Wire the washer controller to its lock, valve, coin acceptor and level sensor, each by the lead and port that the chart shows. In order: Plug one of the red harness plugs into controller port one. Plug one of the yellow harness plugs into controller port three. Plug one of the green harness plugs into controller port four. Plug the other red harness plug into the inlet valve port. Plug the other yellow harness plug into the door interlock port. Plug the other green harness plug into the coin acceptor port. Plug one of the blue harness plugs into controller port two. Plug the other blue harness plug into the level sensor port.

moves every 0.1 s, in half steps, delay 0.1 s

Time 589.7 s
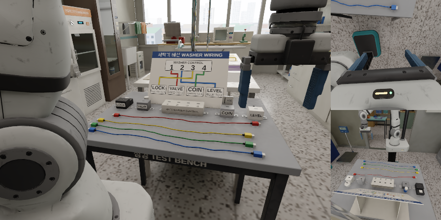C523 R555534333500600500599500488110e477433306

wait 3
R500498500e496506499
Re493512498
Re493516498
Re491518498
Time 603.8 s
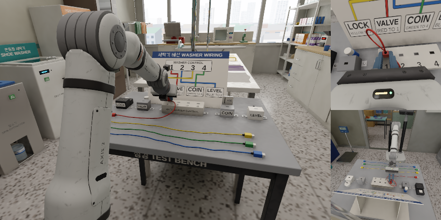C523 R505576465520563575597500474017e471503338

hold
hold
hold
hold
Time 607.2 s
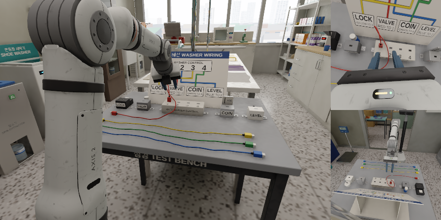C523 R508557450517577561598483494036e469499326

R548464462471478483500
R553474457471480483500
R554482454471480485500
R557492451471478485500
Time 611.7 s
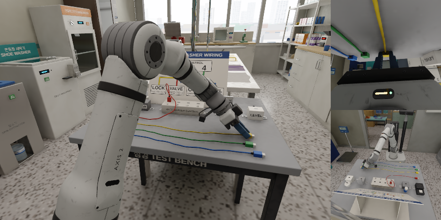C523 R577590396568571481526500597017e488507340

hold
hold
R499484502502502501500
R497464503507506502500
R493444506517512508500
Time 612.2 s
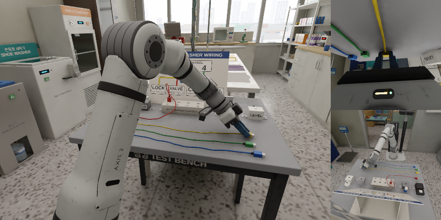C523 R577588397567572481527499596017e488507339

R492438508524518512500
R491434513527522516500
R487434514527522516500
R486434516527522516500
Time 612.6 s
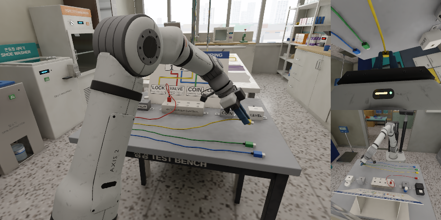C523 R575575399558580486541486590017e487505335

R486434516529522515500
R483436521529522515500
R480438526527522516500
R474444534527522516500
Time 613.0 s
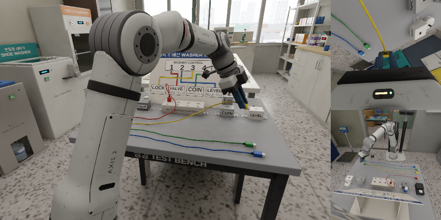C523 R571561403547588495557474578017e486504333

R469452539527522516500
R463460547529522515500
R459470555529522517500
R455482558529522517500
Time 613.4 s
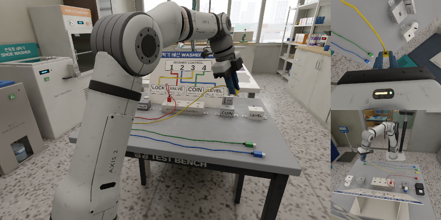C523 R564551412536593507572468561017e486504334

R455490558527522516500
R456494559527522516500
R455498562529522515500
R454500560529522515500
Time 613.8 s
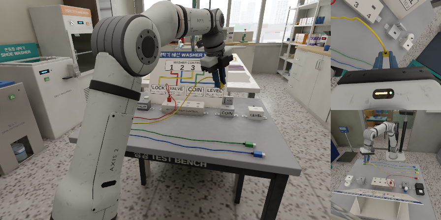C523 R554549424527594521585467542017e486505336

R454498560529522515500
R454498560529522517500
R454498560529522517500
R456498559527522516500
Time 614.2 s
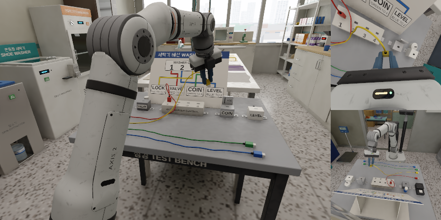C523 R544549437520591536594471520017e483505337

R456502559527522516500
R458510559529520515500
R461518556529520515500
R465532549529522515500
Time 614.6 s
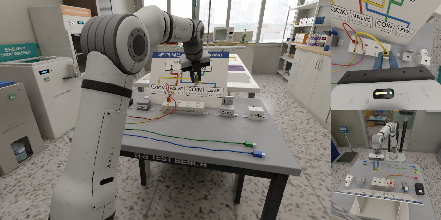C523 R534550450517584551598480500017e481504338

R472546541529522515500
R481554528529522515500
R488560518527522516500
R496554507520516511500
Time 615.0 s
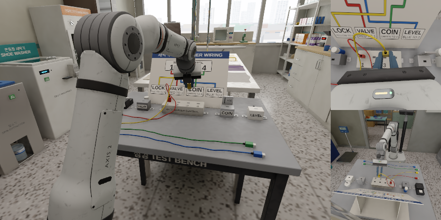C523 R529560457517574565598494481017e478504337

R499544502512510505500
R500526500
hold
hold
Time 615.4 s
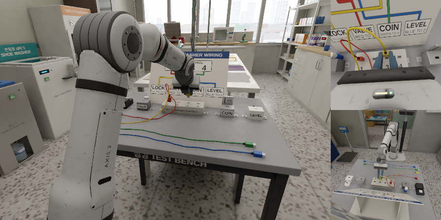C523 R528568458519570569597500474017e478503337

hold
R502510499
R502522499
R501526502
R500520500500498500500
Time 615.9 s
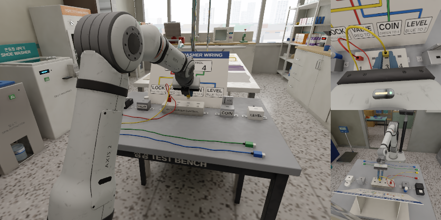C523 R528571458519570569597500474017e478504337

R500516500
R500514500
R500512500
R500510500
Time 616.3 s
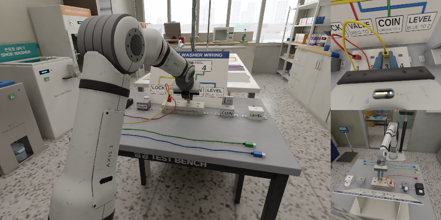C523 R528574458518570569597500475017e479504338

R500510500
R500514500
R500518500
R500520500
